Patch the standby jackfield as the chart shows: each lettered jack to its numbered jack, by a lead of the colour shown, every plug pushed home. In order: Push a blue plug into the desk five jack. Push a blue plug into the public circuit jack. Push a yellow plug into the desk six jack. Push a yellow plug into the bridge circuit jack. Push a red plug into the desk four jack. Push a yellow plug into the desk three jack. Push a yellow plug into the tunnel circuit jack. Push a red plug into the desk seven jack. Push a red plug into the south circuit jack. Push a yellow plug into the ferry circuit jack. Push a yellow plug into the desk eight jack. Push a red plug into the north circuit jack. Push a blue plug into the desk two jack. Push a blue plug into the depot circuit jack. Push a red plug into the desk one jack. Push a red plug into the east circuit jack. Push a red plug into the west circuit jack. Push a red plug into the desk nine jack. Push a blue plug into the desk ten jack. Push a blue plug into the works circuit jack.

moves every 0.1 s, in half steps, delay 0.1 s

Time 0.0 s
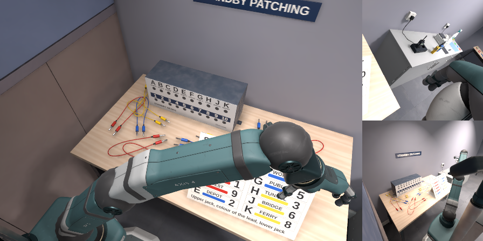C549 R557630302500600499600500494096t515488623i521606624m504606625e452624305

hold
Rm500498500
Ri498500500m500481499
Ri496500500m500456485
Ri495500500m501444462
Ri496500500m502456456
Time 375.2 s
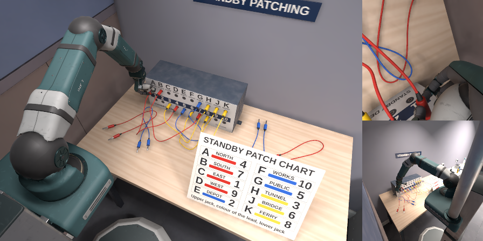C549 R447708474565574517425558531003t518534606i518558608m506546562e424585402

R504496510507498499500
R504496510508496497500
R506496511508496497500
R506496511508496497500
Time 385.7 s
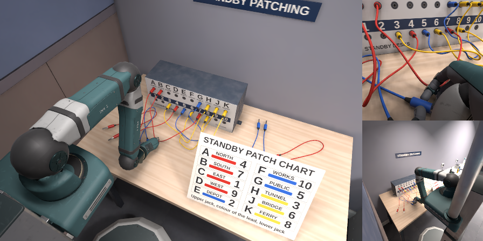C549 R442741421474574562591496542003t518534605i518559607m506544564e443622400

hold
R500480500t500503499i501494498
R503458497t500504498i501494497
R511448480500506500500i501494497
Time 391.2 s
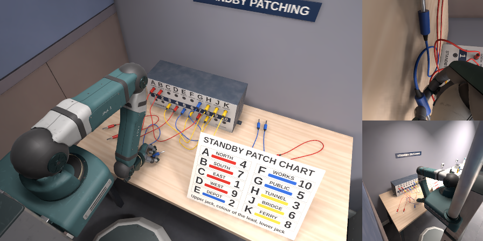C549 R456736400571567521474497596002t518534606i519558608m506545564e448620398

R492408511463484503500
R489404514449478503500
R486402514445472505500
R486404514443470506500
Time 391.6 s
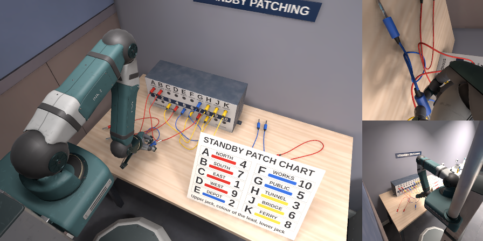C549 R454718402568572512463520591002t518535606i518558608m506545563e444587396

R485404516443468509500
R482412521448466507500
R471446544463458500500
R460486572482450493500
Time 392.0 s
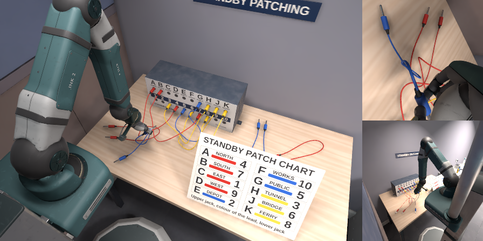C549 R451698405564577499442549565001t518535606i518558608m506545563e432554381

R453522591500448489500
R454540595511452486500
R470548596513462487500
R489552599511474489500
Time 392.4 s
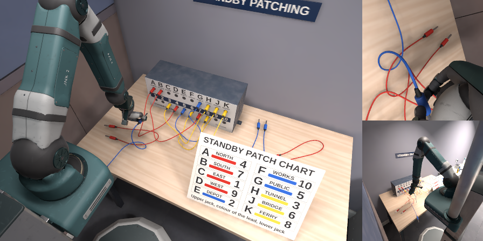C549 R442700423567572520428557538002t518535606i518558608m506545563e424558387

R512552599507486493500
R528548592501494496500
R535542582
R533536569501500499500
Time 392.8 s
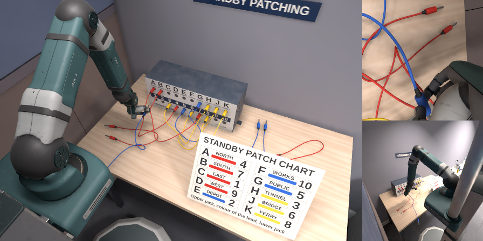C549 R445711444568567531427560531002t518535606i518558608m506545563e425572397

R526530556501500499500
R522524544
R512514525
R503504508
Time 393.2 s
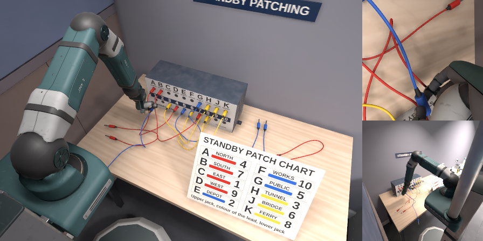C549 R451717457569566531427561531002t518535606i518558608m506545563e427583401

Rt503520488i505480487
Rt502516491i503483490m500501499
Rt502512494i503487493m500501498
Rt501510495i502489494m500501499
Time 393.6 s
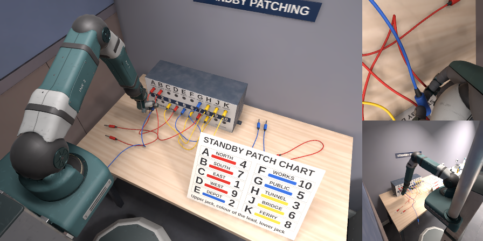C549 R451718458569566531427561531002t518535606i518558608m506545563e428584401

hold
hold
R497508506493504504500
R492516511487506507500
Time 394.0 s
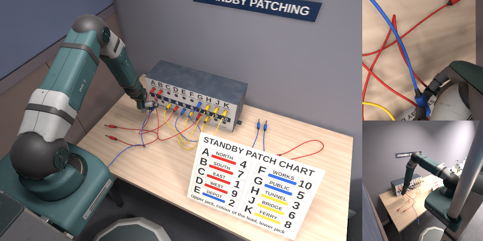C549 R451718458569566531427561531003t517534606i518558608m506546562e428584401

R493522516487506507500
R499526518490506504500
R506530520
R511530520
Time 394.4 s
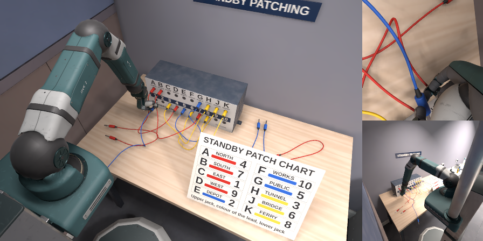C549 R450723461567571522426560529003t517534606i518558608m506546562e427589403

R521524515
R527516510499500499500
R518508504
hold
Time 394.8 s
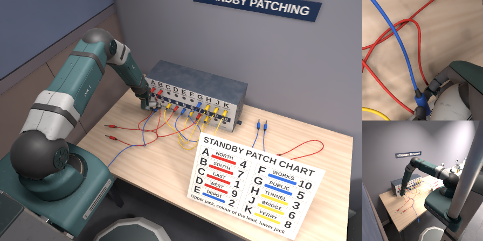C549 R454728464567571521426561529003t517534606i518558608m506546562e429596404

R501502501
Rt502513494i503487493m500499501
R504502501t502516491i503484490
R509502508504498499500t503518490i504482489
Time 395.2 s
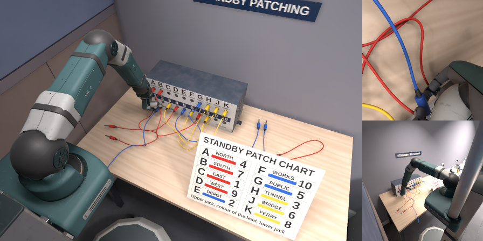C549 R455728464567571521426561529003t517534606i518558608m506546562e429596404

R511504517508498497500t503520488i504480487
R511504520t503520489i504481487
R511502517t502516492i503484490
Rt503518490i504482488
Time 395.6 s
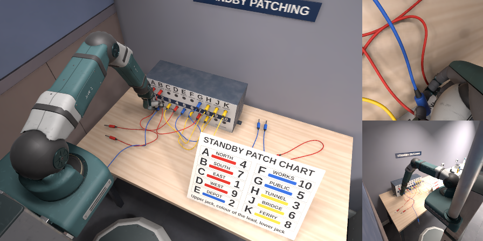C549 R456728467568569524427561531002t517534606i519557608m506545562e430598404

R503502506t503520488i504481487
Rt504522487i505479485
R501500501
hold
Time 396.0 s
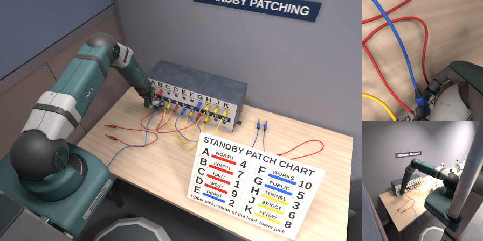C549 R457728468568569525427561531002t517534606i518557608m506545562e430599404

hold
R503500506500500500500
R503498511501498499500
R504498513504498499500
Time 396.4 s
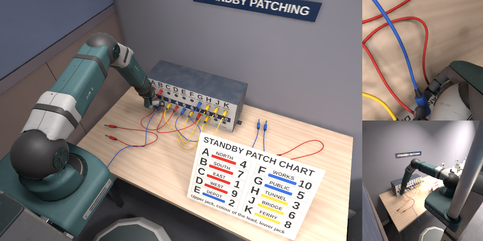C549 R457728469568569525427561531002t517534606i518557608m506545562e430599404

R506498514506496497500
R507498513506496497500
R507498513506498497500
R506498511506498497500
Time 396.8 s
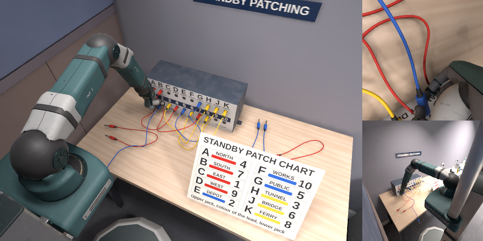C549 R458728470569566529428562531002t518534606i518557608m506545562e430599404

R506498511504496496500
R506498511504496496500
R506496511506498497500
R507496513506498497500
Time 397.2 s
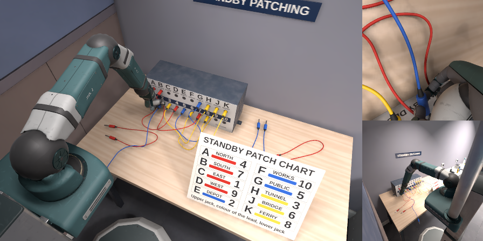C549 R458728471570564533428562531002t518534606i518557608m506545562e430600404

R509496514506496497500
R509496514506496497500
R510496515507496496500
R510496515507496496500
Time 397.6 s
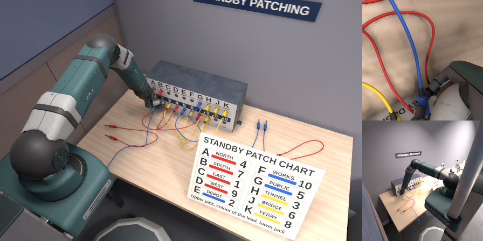C549 R458728472570561536429563531002t519535605i518557608m506545562e430600404

R510496518507498496500
R511496523507498496500
R514496528507498496500
R517496531507496496500
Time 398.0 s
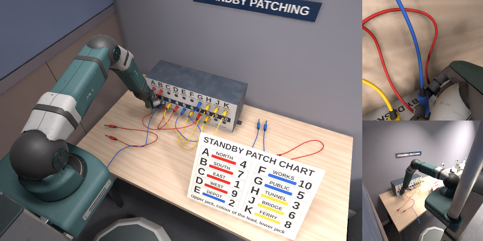C549 R459728472571558540430564532001t520535605i518557608m506545562e430600405

R517496534507496496500
hold
R510494518
hold
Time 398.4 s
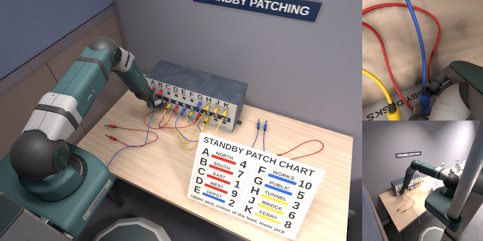C549 R460728475571555544431564532000t521536604i518557608m506545562e431602405

hold
hold
hold
hold
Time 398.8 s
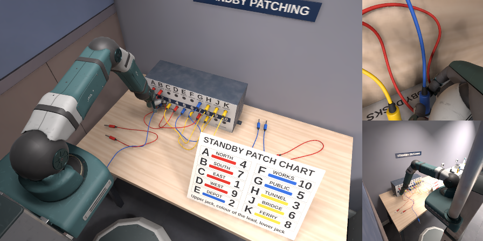C549 R460728475571555544431565532000t521536604i519557608m506545562e431602405

R507494513t500520490
R506494508t499516493i503484489m500500502
R501494504t498506498i501495495m500499506
R499496499t497497502i499505499m500499511
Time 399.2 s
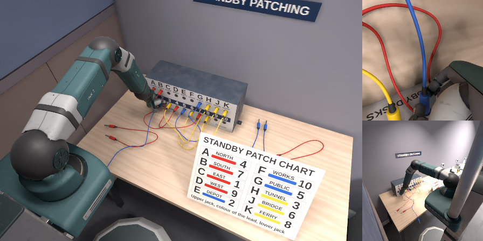C549 R460728475571555544431564532000t521536604i519557608m506545563e431602405

R497496492503500500500t497495503i499507500
R491496483503500500500t497495503i499506500m500499506
R489496480503500500500t497496501m499501505
R490498479503500500500m500500502
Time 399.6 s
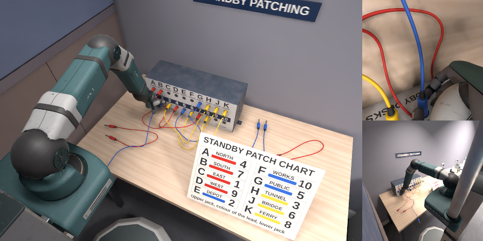C549 R458727473571554545431564533008t518531607i518563608m507543573e430600405

R490500479504500501500t500500499i500499500m500501500
R489500480504500501500t501501499i500499500m500500499
R493498487503500500500
hold
